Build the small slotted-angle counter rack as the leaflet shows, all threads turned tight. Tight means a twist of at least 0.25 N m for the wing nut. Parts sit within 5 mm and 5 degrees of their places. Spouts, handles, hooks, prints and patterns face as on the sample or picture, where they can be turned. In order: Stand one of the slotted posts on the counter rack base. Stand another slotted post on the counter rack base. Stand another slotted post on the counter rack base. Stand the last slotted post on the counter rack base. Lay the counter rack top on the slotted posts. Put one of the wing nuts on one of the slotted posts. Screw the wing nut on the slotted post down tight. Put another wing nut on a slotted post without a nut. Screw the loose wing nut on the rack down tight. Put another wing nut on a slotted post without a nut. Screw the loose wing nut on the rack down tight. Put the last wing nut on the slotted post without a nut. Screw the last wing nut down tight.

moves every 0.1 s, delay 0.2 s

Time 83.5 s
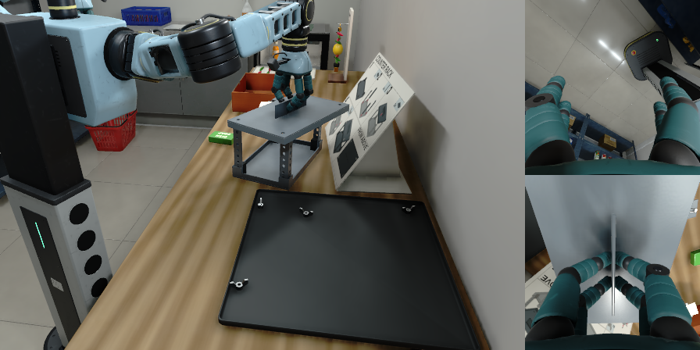C529 R518584489499600500421500561000t519495630i519507631m481507630r481494630e479540425 L354561590500600500553500415111t519566631i519434631m481434631r481566631e283532577

R490510548502486501500
R493513529
R496511511
hold
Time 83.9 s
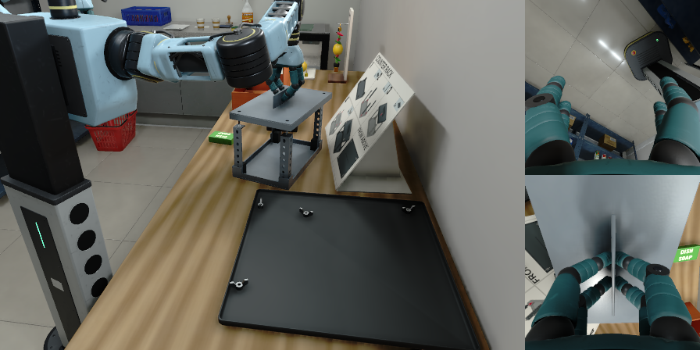C529 R515586510498600500411498545000t519494630i519507631m481507630r481494630e492546439 L354561590500600500553500415111t519566631i519434631m481434631r481566631e283532577

hold
hold
hold
R499501500499499500500
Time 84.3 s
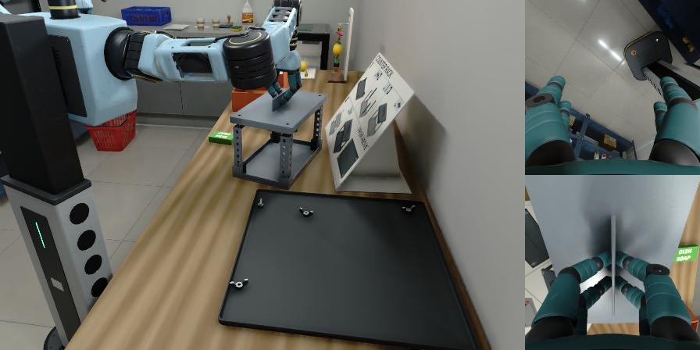C529 R514589513498600501409498542000t519495630i519507631m481507630r481494630e493547440 L354561590500600500553500415111t519566631i519434631m481434631r481566631e283532577

R498504499
R498507499
R498508499
R499508499
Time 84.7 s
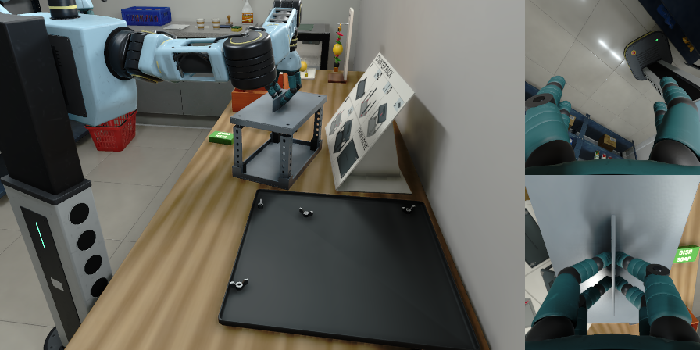C529 R514590513498600500409498542000t519495630i519507631m481507630r481494630e494547441 L354561590500600500553500415111t519566631i519434631m481434631r481566631e283532577

R499509499
R499509499
R498508499i500458462r500538469
R498504499
